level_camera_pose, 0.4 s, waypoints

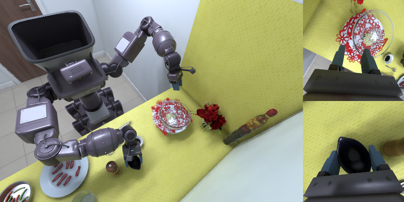R -53 819 153, 17 74 -65, -97 -1 -26, 68. L 198 632 556, 31 89 -32, -48 -15 -87, 41. Camera 893, 4 82 57, 100 -5 0
R487705288517574435403499474068 L549658389531589468452485413041

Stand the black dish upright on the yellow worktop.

R486715286517574435403499474063 L550658389531590468452486413041
